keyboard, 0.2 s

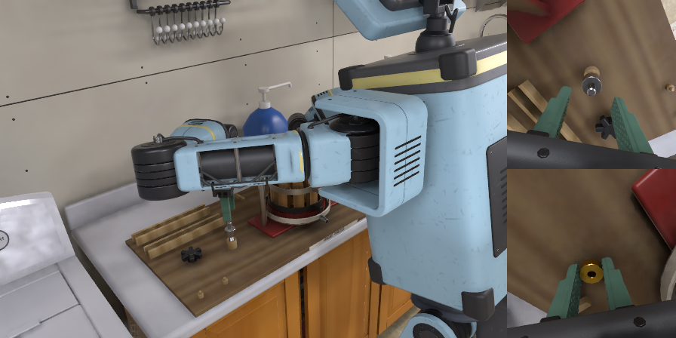R 81 651 1286, -15 99 -3, 17 0 -99, 26. L -108 553 952, 0 100 1, -12 1 -99, 48. Base. Camera 679, -3 42 91, 100 8 0

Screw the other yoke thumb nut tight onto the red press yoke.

R> r4 x26
